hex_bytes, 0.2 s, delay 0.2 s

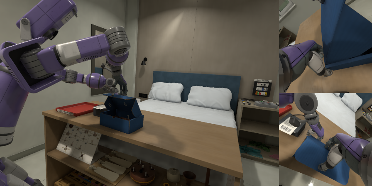R -136 176 1014, -12 97 -19, 53 22 82, 68, tips 15 6 125, 21 88 125, 4 88 125, -12 89 122. L -141 325 1153, -11 99 4, -95 -12 30, 57, tips 15 -11 125, 21 -83 125, 4 -83 125, -13 -83 122. Base. Camera 1192, 1 15 99, 100 -6 0

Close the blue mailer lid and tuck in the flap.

8017F08A269E7FE80249E80080080080080080080080080080080080080080080080080080066D800800800800800800800800800800800800800800800
